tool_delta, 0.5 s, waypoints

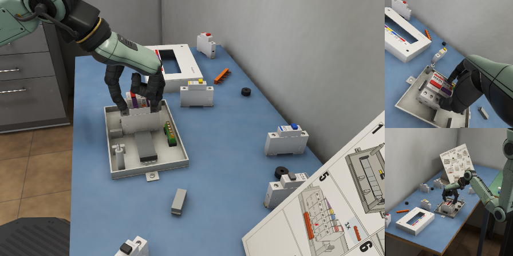R -101 371 569, 0 100 0, 97 0 25, 32, tips 20 20 148, 20 88 149, 8 54 76, -14 52 68. Base. Camera 451, 2 61 79, 100 -3 0

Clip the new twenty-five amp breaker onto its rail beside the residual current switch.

R500500484500500500501t500500501i500503501m500499513r500497511 B500500500
